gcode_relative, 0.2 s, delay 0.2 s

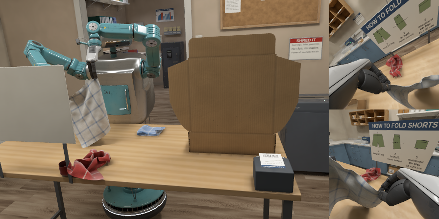R 504 -117 238, -10 61 -79, 99 10 -6, 0, tips 14 43 122, 21 55 125, 4 55 124. L 499 82 361, -15 -7 -99, -92 -35 17, 0, tips 14 -40 125, 20 -51 126, 5 -49 125. Base. Camera 1676 759 536, -93 -27 -27, -26 96 -7

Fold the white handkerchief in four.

T1 G91 G1 X-5.5 Y-11.4 Z11.4 A-5.6 B0.3 C1.2 S0.0
T2 G91 G1 X-5.4 Y-3.9 Z-6.7 A-0.4 B0.1 C-4.1 S0.0
